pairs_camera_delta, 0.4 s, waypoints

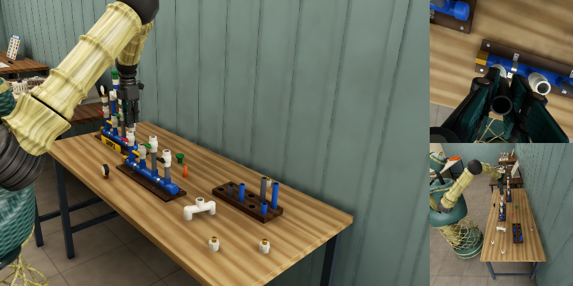R -353 -104 1558, -1 92 39, 66 29 -69, 16. Base. Camera 720, 3 -93 -36

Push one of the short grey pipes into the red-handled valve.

position x=-8 y=+18 z=+8 rotation rx=-0.2 ry=+0.1 rz=-0.2 grip=-16 | base forward=+0 left=+0 turn_left=+0.0
